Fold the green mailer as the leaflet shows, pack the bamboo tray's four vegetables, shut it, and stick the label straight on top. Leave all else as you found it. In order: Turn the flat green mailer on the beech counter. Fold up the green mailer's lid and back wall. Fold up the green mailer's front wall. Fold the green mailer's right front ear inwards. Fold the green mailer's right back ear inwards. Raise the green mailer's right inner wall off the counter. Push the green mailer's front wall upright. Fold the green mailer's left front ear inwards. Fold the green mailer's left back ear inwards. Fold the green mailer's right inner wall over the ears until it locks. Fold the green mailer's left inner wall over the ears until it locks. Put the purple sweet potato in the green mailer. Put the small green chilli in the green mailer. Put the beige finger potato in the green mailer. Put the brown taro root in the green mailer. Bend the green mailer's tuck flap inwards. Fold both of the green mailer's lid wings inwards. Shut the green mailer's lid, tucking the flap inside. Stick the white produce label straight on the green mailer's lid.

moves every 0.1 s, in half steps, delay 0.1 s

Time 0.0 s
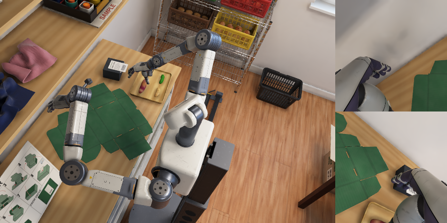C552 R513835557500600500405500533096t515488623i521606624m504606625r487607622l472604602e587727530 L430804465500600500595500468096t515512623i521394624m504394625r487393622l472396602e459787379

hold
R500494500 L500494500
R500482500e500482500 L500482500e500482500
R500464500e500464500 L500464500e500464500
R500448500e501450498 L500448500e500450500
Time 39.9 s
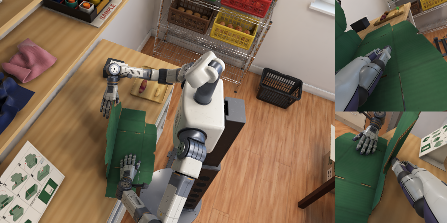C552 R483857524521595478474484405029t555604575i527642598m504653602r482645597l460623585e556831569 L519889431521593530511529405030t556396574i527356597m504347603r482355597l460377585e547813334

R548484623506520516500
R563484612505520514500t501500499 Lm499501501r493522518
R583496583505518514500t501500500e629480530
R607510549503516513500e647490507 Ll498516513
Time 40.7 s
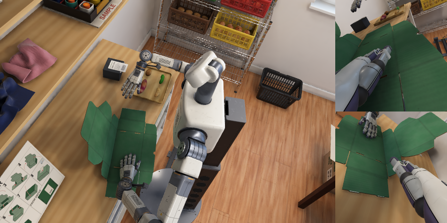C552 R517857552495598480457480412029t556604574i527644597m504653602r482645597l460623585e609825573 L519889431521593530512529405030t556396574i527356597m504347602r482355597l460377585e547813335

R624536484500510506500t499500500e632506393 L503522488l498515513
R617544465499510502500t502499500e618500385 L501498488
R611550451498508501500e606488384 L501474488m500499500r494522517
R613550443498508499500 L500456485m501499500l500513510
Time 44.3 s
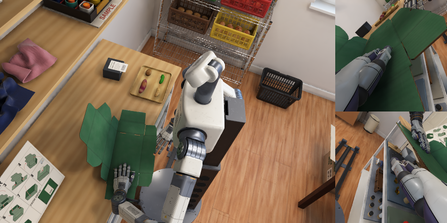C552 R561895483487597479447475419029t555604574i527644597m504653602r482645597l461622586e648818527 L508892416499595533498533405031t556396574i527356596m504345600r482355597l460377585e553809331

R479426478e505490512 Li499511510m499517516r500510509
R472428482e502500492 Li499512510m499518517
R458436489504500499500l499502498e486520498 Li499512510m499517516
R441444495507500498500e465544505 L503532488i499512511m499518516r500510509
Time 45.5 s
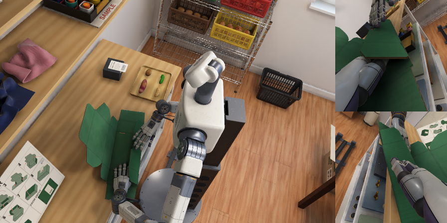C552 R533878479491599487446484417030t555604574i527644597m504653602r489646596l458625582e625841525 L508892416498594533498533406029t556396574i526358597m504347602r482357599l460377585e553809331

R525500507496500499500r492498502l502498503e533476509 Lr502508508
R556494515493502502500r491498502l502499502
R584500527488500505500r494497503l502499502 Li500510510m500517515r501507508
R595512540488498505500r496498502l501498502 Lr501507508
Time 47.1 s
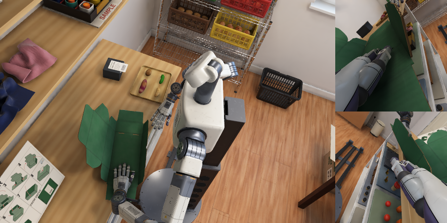C552 R557883519489597479456476414030t555604574i527644597m504653602r482645597l460623585e640804565 L507892416499594533499533406030t556396574i527357597m504346601r482356598l460377585e553809331

Lr501506506
hold
Lm501520517
R497500495 Li499511510r501507507
Lr501506507
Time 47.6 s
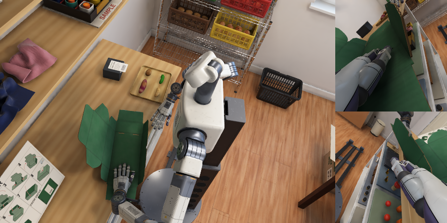C552 R557883519489597479456476414030t555604574i527644597m504653602r482645597l460623585e640804565 L507892416499594533499533406030t556396574i527357597m504346601r482356598l460377585e553809331

Lm500520518
Lr501506506
hold
hold
R495502480501500498500 L505516489i499511511
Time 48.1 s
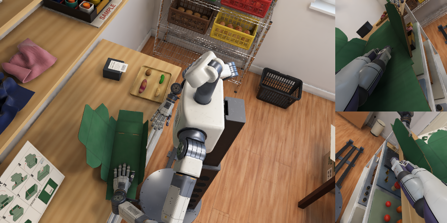C552 R557883519489597479456476414030t555604574i527644597m504653602r482645597l460623585e640804564 L507892416499594533499533406030t556396574i527357597m504346601r482356598l460377585e553809331

R493506450503502497500 L505492489m501521518e480470490
R492506423505502497500 L494480490e476464489
R491506411505502497500 L480480490482498497500i500507507r501502503
R492506407505504497500e507554436 L464488495486496498500i499506505m501516513r500497497
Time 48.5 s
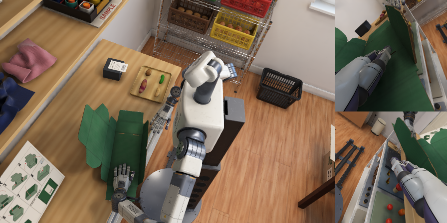C552 R556884509490598481455479413030t555604574i527644597m504653602r482645597l460623585e640810561 L507888416500596529499529404022t556396574i527364605m505354609r483361603l460377585e550805329

R492508405505504497500e510558418 L453496498488494499500i499503503m499512509r499495495
R484506419e503556420 L461502498i500497498m497509506r499495495
R473504439502502499500 L476506498i500492493m496505504
R462504463502502499500 L478508498i501492492m496502502
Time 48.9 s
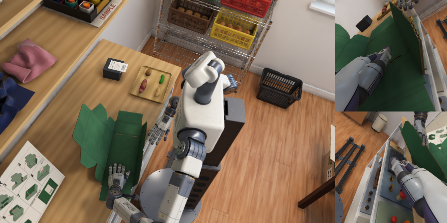C552 R554885492491598484453482414030t555604574i527644597m504653602r482645597l460623585e640821546 L500886415500597525501525403020t556397574i526366607m508358612r482355598l460377585e547805330

R457502482 L463506500m495501501r500500499
R452502495500502500500 L446506502496500499500i501496495m494502502r500499499
R445500498 L435504501496502499500i500497496m494501501r500500499
R441502497498504499500 L429504502496502499500m495501500
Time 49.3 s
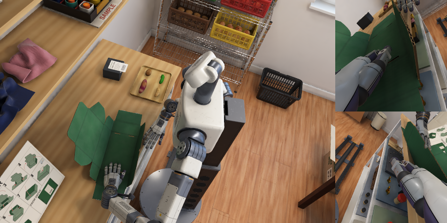C552 R546885488491599485451483414030t555604574i527644597m504653602r482645597l460623585e634829542 L493887415500597524500524403025t556396574i527358599m505354610r482354597l460377585e543809334

R437502495500504500500e451546481 L425502503496502499500m496499499
R436500497500504500500e452544479 L425502503496502499500m497499499
R438500498500504500500 L429502504498504499500m498501501
R445500498500504500500 L437502504m500498498
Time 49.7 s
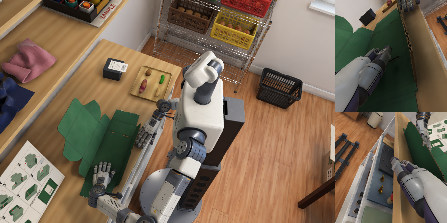C552 R534885487491599485449483415030t555604574i527644597m504653602r482645597l460623585e624838539 L479887415501597523498523403027t556396574i527357597m501352608r482355597l460377585e534813341

R455502498 L447502504m500499500
R473498516 L478500498499500502500m501499499
R497496541498498501500 L519502493502500501500m502497497
R517494569495498503500e520468557 L538512490m503497496e522494481
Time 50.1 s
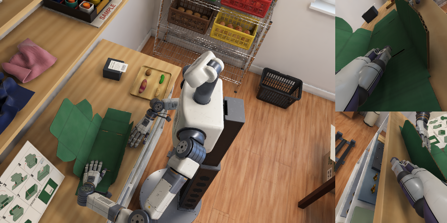C552 R526885489491599486448483416030t555604574i527644597m504653602r482645597l460623585e619840541 L471887416501597523497523403028t556396574i527357597m502351607r482355597l460377585e532814343

R525492585493496504500e527456567 L533528492m503495494e515502492
R520492594493494504500e523452570 L516538494m502497495
R511494598495494503500e510456569 L508548494m502498497
R502496592497494503500e501464558 L507542496498502499500i500501501m503503503r500501502
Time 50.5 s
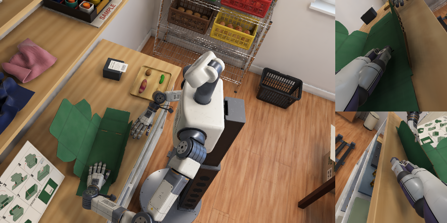C552 R530883505489597481451478415030t555604574i527644597m504653602r482645597l460623585e623832554 L476891414501597526498526403032t556396574i527355595m502344599r482354595l460377585e534815343

R496498578498494501500e495476542 L507534496i500501502m504504504r500501502
R495498550e493488525 Li500504506m504505504
Re497496512 Li500505507m505505505r500504505l500501501
Lt499500500i501506508m505507507
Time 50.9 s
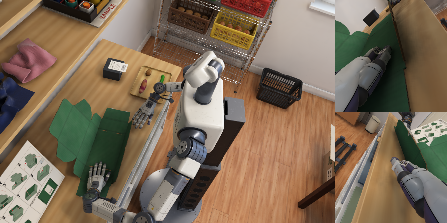C552 R530883518488597479454476414030t555604574i527644597m504653602r482645597l460623585e622828560 L476893414500595530498530405035t556396574i526352591m502341594r482350591l460376584e535817343

Lt500500501i501508509m505508509r500506507
Li501508510m504510511r501506508l500502502
R490500497 Li501509510m504511512r501507509l500502503
R466498487503504497500 Li501508509m504509511r501508509
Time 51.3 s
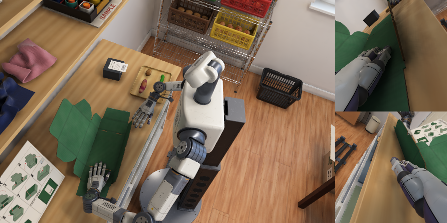C552 R530883518489597479454476414030t555604574i527644597m504653602r482645597l460623585e622829560 L476893414500595530498530405034t556396575i527353592m504342595r482351592l460377584e535817343

R441494482505504495500 Li501509511m504509511r501507509
R423490487505496497500 Li501508510m504509511r501508509l500501501
R416490498502486499500r499500500 Li501509510m504510511r501509510
R415492500500476500500r498500500 Lm504512513r501511511
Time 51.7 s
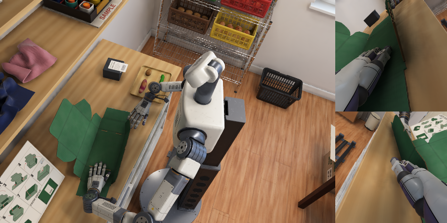C552 R519882516490598482455479413030t555604574i527644597m504653602r484644598l460623585e608835562 L476892414500595530498530405033t556396575i527353593m504343597r482352594l460377586e535817343

R414494496500468500500e380526515
R417494484500462500500m500501499r498501499e376524506 Li501511511m504513513r501510511
R421496470500462500500m498502498r500501499 Li501511511m504512513r501510511l500500499
R431498455500464500500 Lm503513513l500499499
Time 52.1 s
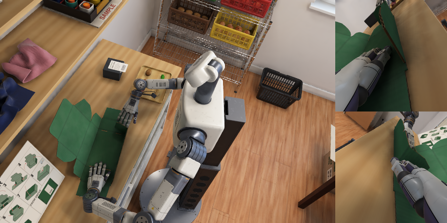C552 R503880514495598480475479405029t555604574i527644597m506652604r482645597l460623585e584839564 L476892415500595531498531405031t556396575i527355595m505345598r482354596l460378586e535817343

R443502441500470500500m498502498 Li500511511m503513514r501511510l500499499
R464508432500478500500m499501498 Lm503512513r500510510
R484510438500486500500m500500499 Li500511511m503512513r500510510
R496508462i500501499m501500500 Li500511511m503511512r500510510
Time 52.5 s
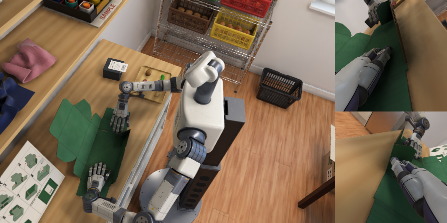C552 R494881503498598479493479403030t555604574i527643597m504654601r482645597l460623585e570842558 L476892415500595531498531405031t556396575i527356596m505345600r483355597l460377585e535817343

R499502496502500501500
R501496535500508500500i500501499 Lm503512513
R504492569501512498500i501501498m500499501 Li500511512m503513513
R509490598501516498500
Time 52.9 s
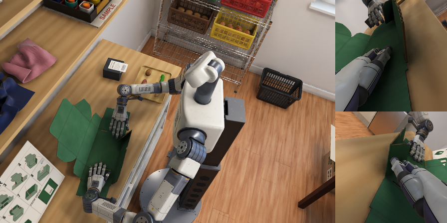C552 R495881504498598479492479403031t555604574i526645596m505654601r482645597l460623585e572841561 L476892415500595532498532405031t556396575i527356596m505345600r482355597l460377585e535817343

R512492611500518500500i501499501 Lm502513513
R512494615500520500500e552474539 Li500512511m502513513r500510510
R507496614500520500500 Li500512512
R491498609502518499500 Li500512511m503514513
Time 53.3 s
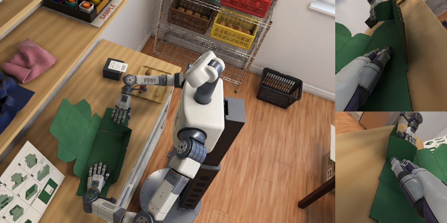C552 R497879526496598479480479404030t555604574i527644596m504653602r482645597l460623585e581836569 L476891415500595532497532405030t556396575i527356597m504346601r482356598l460377585e535817343

R467500601502514499500 Li500511510m503514513
R435502582 Li500510510
R407504562500500500500 Li500510510m503513513r501509509
R390506541500496500500
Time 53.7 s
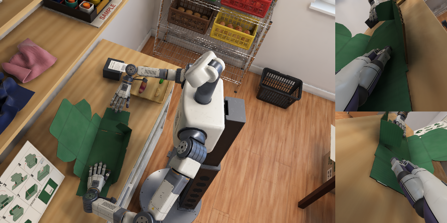C552 R489879544494598480473479406030t555604574i527644597m504653602r482645597l460623585e572833572 L476891415500595532497532405030t556396575i527357597m504346601r482356598l460377585e535817343

R384508525502494501500 Lm503514514
R385510504 Lr501509509
R393510482502496501500
R420510450
